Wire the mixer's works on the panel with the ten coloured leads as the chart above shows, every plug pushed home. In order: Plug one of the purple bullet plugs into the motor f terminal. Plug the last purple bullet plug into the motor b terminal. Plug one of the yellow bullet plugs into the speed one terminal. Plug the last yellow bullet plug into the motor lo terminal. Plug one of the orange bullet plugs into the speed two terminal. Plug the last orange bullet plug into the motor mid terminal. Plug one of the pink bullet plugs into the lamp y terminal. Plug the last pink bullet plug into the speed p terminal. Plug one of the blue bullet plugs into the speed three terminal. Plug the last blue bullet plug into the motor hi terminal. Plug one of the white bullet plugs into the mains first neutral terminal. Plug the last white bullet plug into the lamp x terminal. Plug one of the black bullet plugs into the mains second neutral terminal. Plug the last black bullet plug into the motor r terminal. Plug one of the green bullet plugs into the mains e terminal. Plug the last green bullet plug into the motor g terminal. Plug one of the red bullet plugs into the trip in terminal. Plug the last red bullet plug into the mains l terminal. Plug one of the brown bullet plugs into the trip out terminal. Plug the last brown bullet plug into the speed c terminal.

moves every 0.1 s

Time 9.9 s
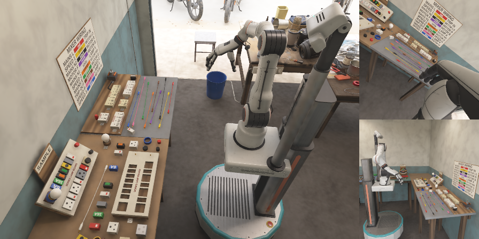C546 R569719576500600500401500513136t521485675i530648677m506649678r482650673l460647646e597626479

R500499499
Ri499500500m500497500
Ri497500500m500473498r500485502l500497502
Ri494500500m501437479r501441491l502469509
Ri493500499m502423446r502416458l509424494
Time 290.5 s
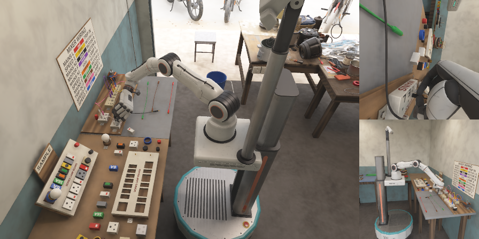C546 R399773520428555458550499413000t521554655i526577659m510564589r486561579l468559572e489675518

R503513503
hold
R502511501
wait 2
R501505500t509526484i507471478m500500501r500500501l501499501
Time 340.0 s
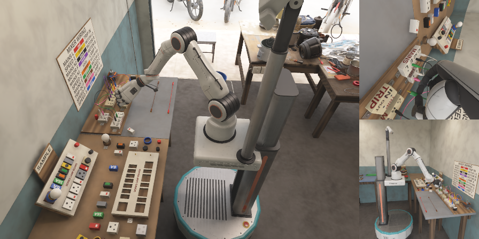C546 R401758553427551546458519411000t525555654i528578656m509564589r486561580l469559573e506636507

R470505507501528500500
R461508513501524499500
R457512516500514500500
R458515516
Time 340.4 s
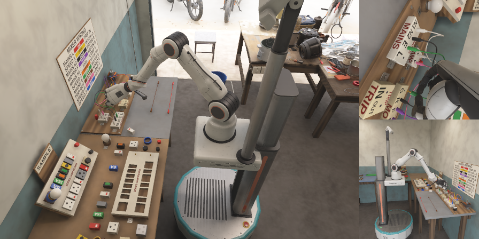C546 R386762560447552567431520430000t525555654i528578656m509564589r486561580l469559573e496641502

R469515514
R481513508
R491507502
hold
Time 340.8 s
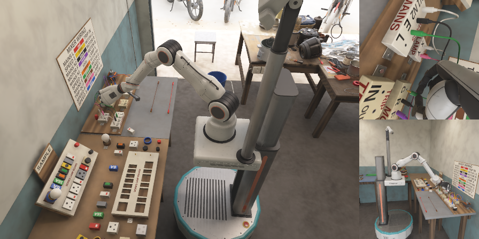C546 R377768565447552568431520431000t525555654i528578656m509564589r486561580l469559573e490651504

R500499499t503512495
R501499499500500500500t502507497i500492495m500501499l500501499
Rt501505498i499494497
R500499499t501505498
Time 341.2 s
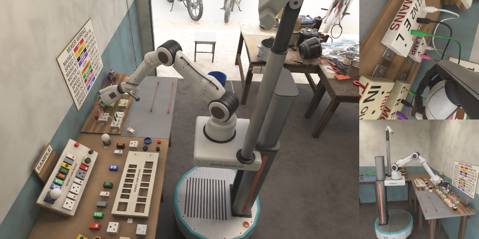C546 R376768565447551568431520431000t525554654i527578656m509564588r486561579l468560572e490651504

Rm500500501
Rl501499500
hold
R499500500
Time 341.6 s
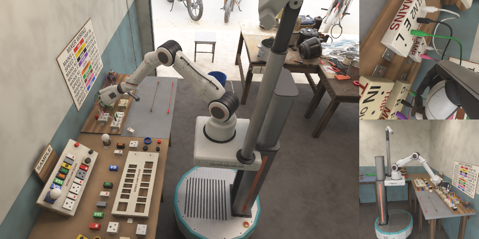C546 R376768565447551568431520431000t525554655i526578656m509564589r486561579l468559572e490651504

R496502500
R495503499
R496502500t500507497
R497502501
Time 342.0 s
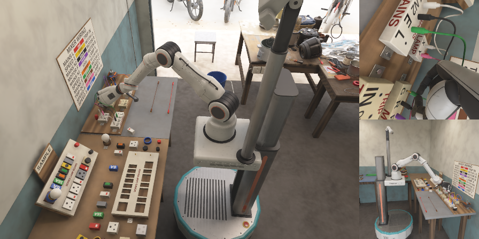C546 R374769565447551568431520431000t524554655i526578656m509564589r486561579l468559572e489653504

R498503501
R501502500
R504501499t502507497i502493497
R506501499t502509496i502491496
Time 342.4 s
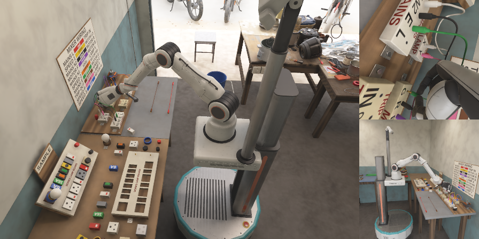C546 R374770565447551567431520431000t524554655i527578657m509564589r486561579l468559572e489654505

R506501499t502510495i502490495
R505499499499500501500t503512494i502488493
R506499499497500502500t503514493i502486492
R506499499495500504500t503515492i503485491
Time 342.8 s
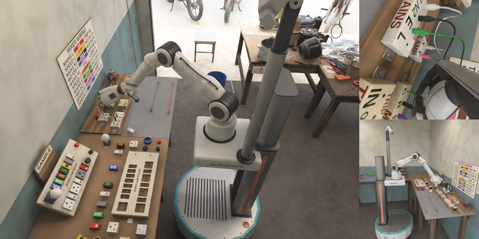C546 R375770565446552566430516430000t524554655i526578657m509564589r486561579l468559572e489653505

R506499498494500504500
R506500498493500505500
R507500499492501506500i499485491
R508500500491501507500
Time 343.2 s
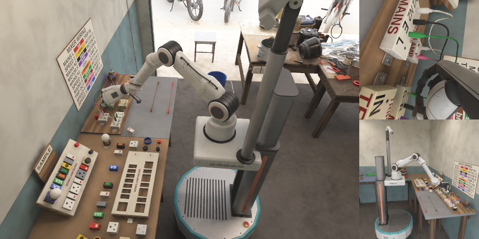C546 R377770564442554561429504430000t522555655i531578657m509564589r486561579l468559572e491654508

R507499500491500508500
R505499500493499506500
hold
Rt504513494i502486492
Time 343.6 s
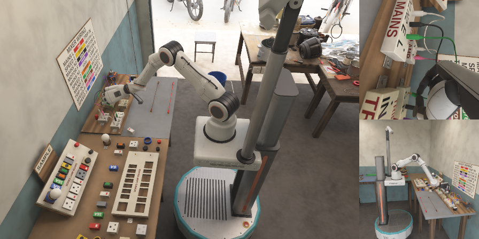C546 R378770564438555556430492429000t522555654i527579658m509564589r486561579l468559572e492655511

Rt504511495i502488493
Rt504513494i502486492
Rt504515492i502484490
R501500499
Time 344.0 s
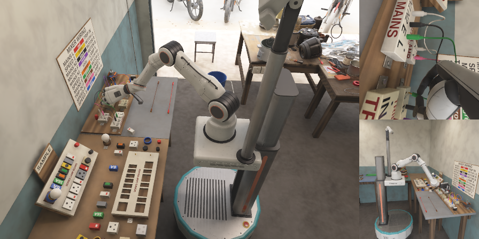C546 R378770564438555556430492429000t522555655i526579658m509564589r486561579l468559572e492655511

R500501499t504513493i503486491
Rt504509496i502490494m500500499
Ri502489494
Rt504511495i503488493
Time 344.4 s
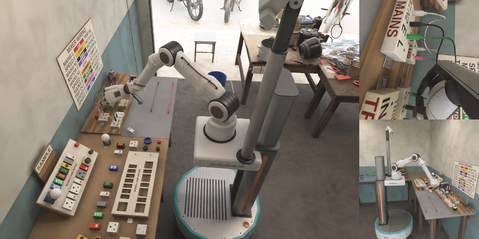C546 R378770564438555556430492429000t522555655i526579658m509564588r486561579l468559572e492656511

Rt504513494i503486492
R501500499501500500500t504515492i503484490m500500501
R502496498505500497500
R501492496510500492500
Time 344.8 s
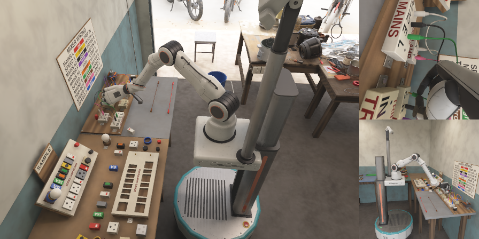C546 R378769564440554558430498429000t522555655i526579658m509564589r486561579l468559572e492655510

R500495495514500489500
R500500495516500487500
R501501496511500491500
R501498498
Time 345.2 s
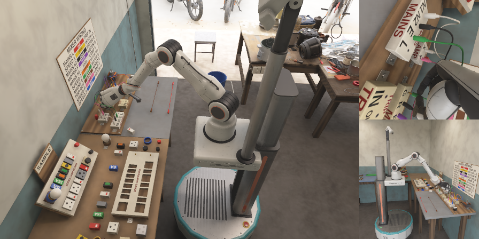C546 R379769563447551568431521431000t522555655i526579658m509564589r486561579l468559572e491650504

hold
Rt503511494i503488493m500500499
Rt502507497i502492496
R499499500
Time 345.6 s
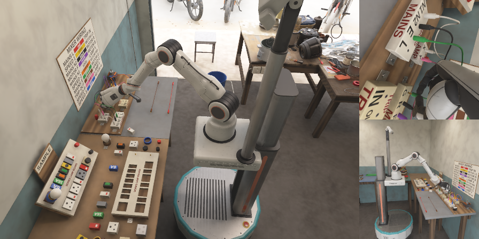C546 R379769563447551568431521431000t523554655i527578658m509564588r486561579l468559572e491650504

R497501501
R496502501m500500501
R496501501
R497500500
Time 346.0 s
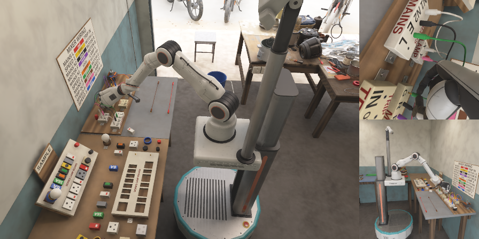C546 R376770564447551568431521431000t523554655i527579658m509564589r486561579l468559572e490651504

R498500500
R499500500
R501500500
R502501499
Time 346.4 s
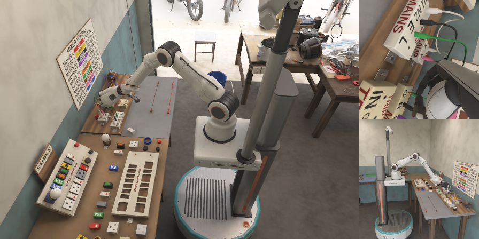C546 R376770564447551568431521431000t523554655i527579658m509564589r486561579l468559572e489652504

R503501499
R505501499498501502500t503509496i501490495
R506500500494501504500t503510495i501489494
R507500502489500507500t504512494i502487492
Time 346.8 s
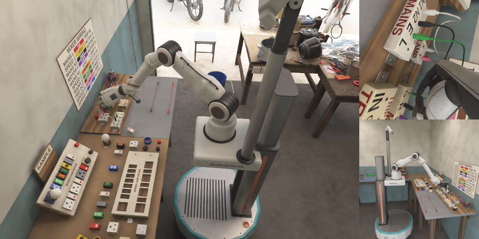C546 R377770563445553565430514430000t522554655i526579658m509564589r486561579l468559572e490652505

R507500502486500510500t504513493i503486491
R506501501489500509500t504515493i503485491
R504502499495500504500t503516492i502484490
R502501499498500501500
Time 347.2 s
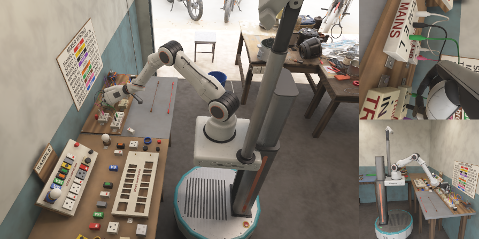C546 R379770564440555558429498429000t522554655i526578658m509564589r486561579l468559572e492654509

hold
hold
R501501498t505523487i505477485m500499501r500500501l501500501
R501502498t507529482i507472480
R502504498t507530481i507471479
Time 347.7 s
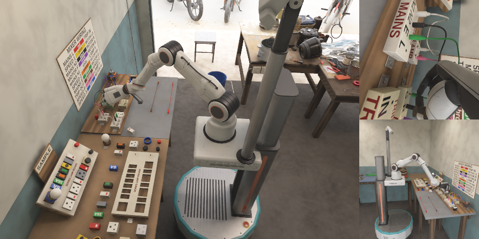C546 R379770564440555558429498429000t522555655i526579658m509564590r486561580l469559572e492655510

R502507498m500500499r500500499
R502510498i507470478
R503511498
R504513497
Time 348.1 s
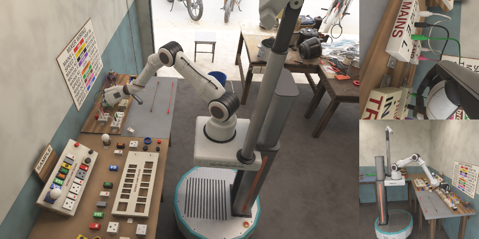C546 R378771564440555558429497429000t521555654i526579658m509564589r486561580l469559573e491656510

R505515497
R506516497
R506515498
hold
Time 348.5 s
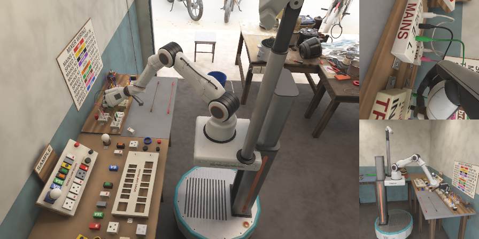C546 R379773564439554558430497429000t520555654i526579658m509563589r486561580l469559573e491657511

R504511499
hold
hold
R502506499t504516492i503484490
R501501499t500500499i500499500
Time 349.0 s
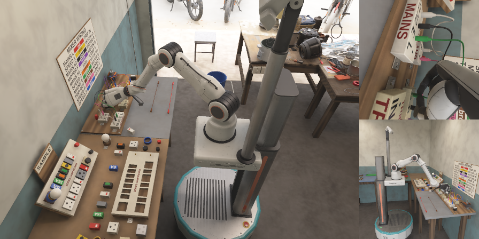C546 R379773564440555558429497429000t520555654i526579658m509563589r486561580l469559573e491657510

R501500499t500499500i500501500
R502500498t500498500i500502500
R509495493t500498500i500503500
R518489485t500497500i499503500
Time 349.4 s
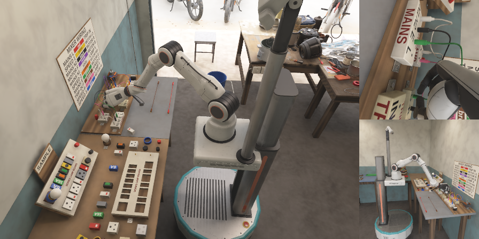C546 R381773562440556558429498429000t520553654i526581658m509564589r486561580l469559573e492655510

R531480477t502492500i499508499m500499506r500499502l501498503
R542473472499500500500t503494500i499506499m500499508r500497509l501496505
R550470475494501499500t504495500m500499508r500499507l501497508
R553472480488503497500m499500509r500499504l500500505
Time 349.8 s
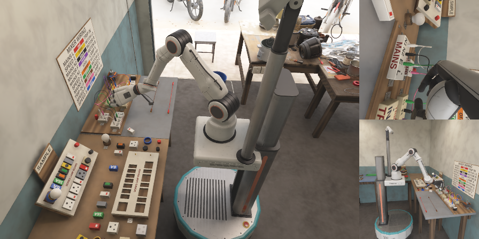C546 R398763552440557556429495430007t523547654i525588657m509562596r486558587l469556578e501638504

R552478488481504496500m499500508r500500503l501500503
R551482493477506495500m500500503l501500502
R551487499476507493500m500500503r500500503l500500502
R551490502476508492500m500500503r500500503l500500503
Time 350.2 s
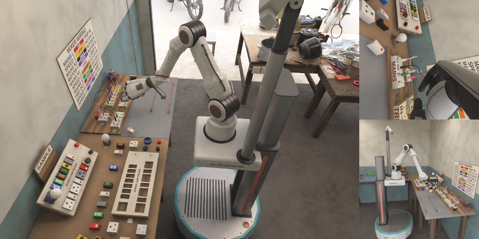C546 R423756547450578537422478442008t524545654i525588657m509562603r486558590l469556582e516626502

R552495506475510491500m500500503r500500503
R551498508476511490500l501500502
R552501510477512489500r500499502l501500501
R554503512477513487500
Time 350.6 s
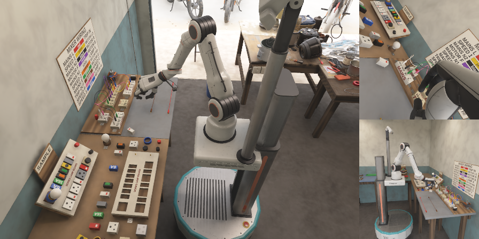C546 R444756549464592517412472462008t524545654i525588657m509562605r486558593l470556584e527622503

R554506514477514486500
R554509516478515485500
R555514516478515484500
R554518517479516484500
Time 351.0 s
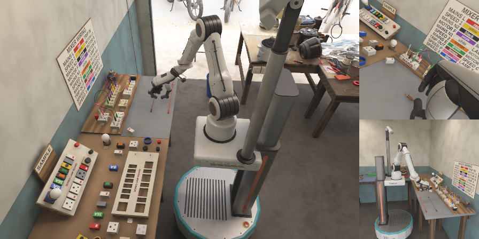C546 R471762555486598487401485494008t524545654i525588657m509562605r486557593l470556584e534623509

R548524516482514485500
R540528513486511487500
R526526508492506492500
R513520504
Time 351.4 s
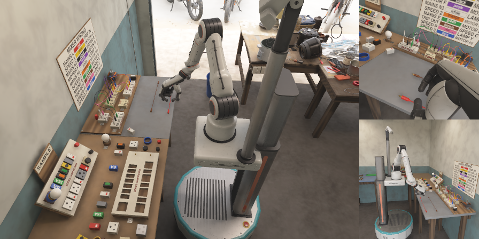C546 R486771558496595470400498509008t524545654i525588657m509562605r486557593l470556584e538631520

R505511501501500498500
hold
hold
hold
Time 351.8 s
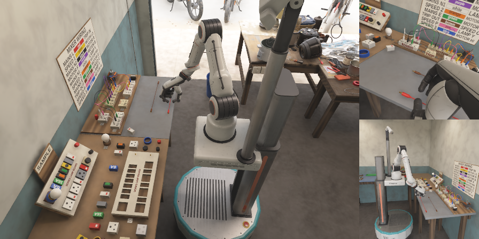C546 R487774559497596471400500509008t524545654i525588657m509562605r486557593l470556584e538632521

R497507493
R493516487
R492524483
R492527484
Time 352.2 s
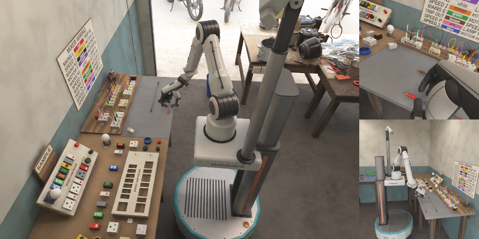C546 R485781555498596470400500509008t524545654i525588657m509562605r486557593l470556584e535634523

R495523489
R498517495
R500508498
hold
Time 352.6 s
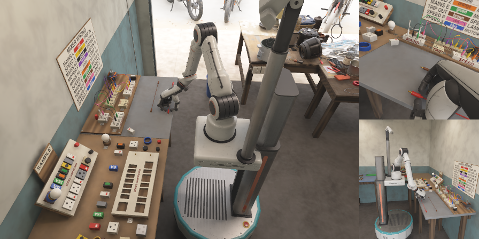C546 R483788552497596471400500509008t524546654i525588656m509562605r486557593l470556584e533639526

R501502499t500500501
hold
Rt500502501i500498501
Rt500504501i501496501
Ri501495500
Rt499503500i500495500
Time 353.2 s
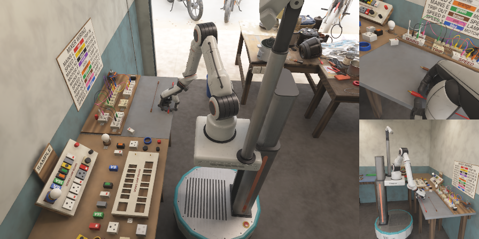C546 R483788552497596471400500509003t525549654i526584656m509562605r486557593l470556584e533638526

Rt499502500i500495500
hold
Rt499502501i500496501
Rt499503501i500496501
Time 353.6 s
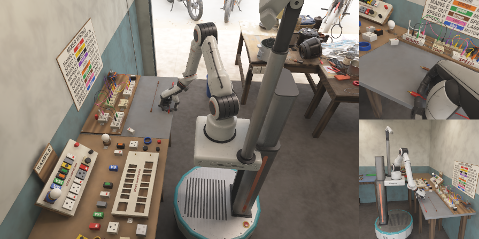C546 R484788552497596471400500509000t525551654i526580656m509562605r486557593l470556584e533638526

Ri500499501
Rt500500499i500499499
Rt500502499i501497498m500500497r500500498l500500498
Rt500504498i501494497m500499495r500500496l501500496
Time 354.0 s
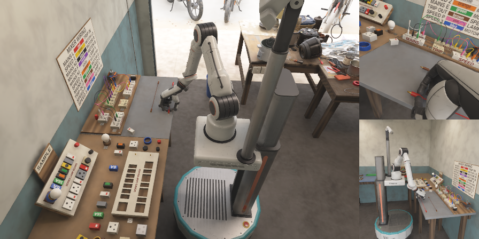C546 R483788552497596471400500509000t525551653i526578656m509562605r486557593l470556584e533639526

Rr500500496
R500499499t501506499m500500495r500500496l501501496
R500496499i501495498m500500495r500500496l501501496
R500494499t501504499i501496499r500500496
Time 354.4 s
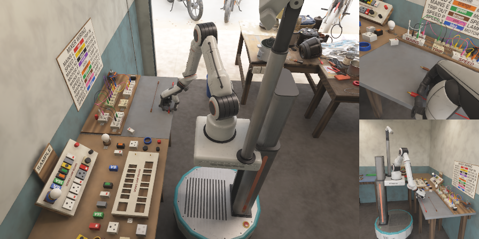C546 R483788552497596471400500509000t525552654i526577656m509561598r486557588l470557579e533638526

R500491499t500502499i500498499m500500496r499501496l500501497
R500488499i500498499m500501496r499501496l500501497
R501487499
R500485499m500501499r500502499
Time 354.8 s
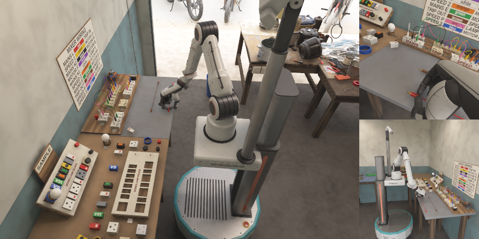C546 R483784552497596471400500509000t525552654i526577656m509562593r486558583l470558575e534635523

R500484499
R500491499
hold
R500500499
